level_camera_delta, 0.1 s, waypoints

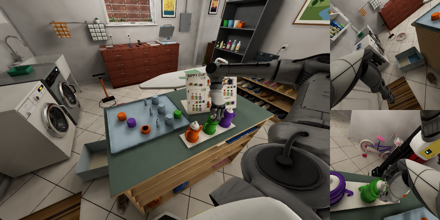R 287 434 467, -2 100 -1, -3 -1 -100, 46, tips 14 20 134, 26 82 135, 6 82 135, -11 43 71. L -635 326 8, 0 100 0, 46 0 -89, 104, tips 9 10 133, 25 -112 135, 6 -113 135, -11 -113 131. Base. Head -27 40. Camera 577, 0 65 76, 100 0 0

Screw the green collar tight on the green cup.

R501500502500482498499t500500500i500500500m500500500r500500500 L500500499500500500500 B500500501
